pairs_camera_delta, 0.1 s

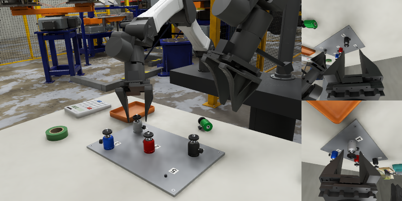R -39 51 756, 4 98 -21, 100 -5 -2, 47. L 179 6 591, -43 89 16, 32 31 -89, 44. Camera 354, -5 -94 -34

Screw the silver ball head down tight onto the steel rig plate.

R: position x=+0 y=-5 z=-7 rotation rx=-1.7 ry=-10.3 rz=-4.0 grip=-33 | L: position x=+0 y=+0 z=+0 rotation rx=+0.0 ry=-0.1 rz=+0.0
